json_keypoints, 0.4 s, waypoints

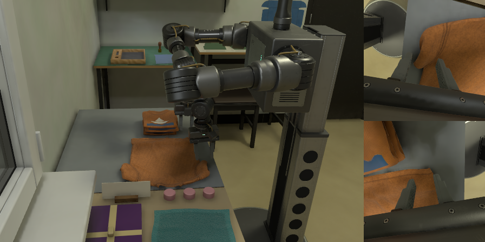R 386 -109 66, -1 0 -100, -100 -6 1, 36. L 331 147 70, -8 0 -100, 99 7 -8, 48. Base. Camera 496 1294 770, -6 -90 -43, -100 5 3
{"right": {"points": [386.4, -108.4, 185.9, 413.5, -107.1, 65.8, 357.9, -110.6, 66.1]}, "left": {"points": [340.8, 146.8, 189.6, 364.4, 149.0, 67.2, 297.2, 144.4, 72.8]}, "base": [0.0, 0.0, 0.000]}

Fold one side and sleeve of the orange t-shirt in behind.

{"right": {"points": [368.8, -104.3, 160.1, 403.2, -101.9, 42.2, 350.7, -105.3, 38.6]}, "left": {"points": [319.8, 165.3, 161.4, 355.3, 168.1, 42.6, 292.8, 164.4, 40.4]}, "base": [0.0, 0.0, -0.001]}
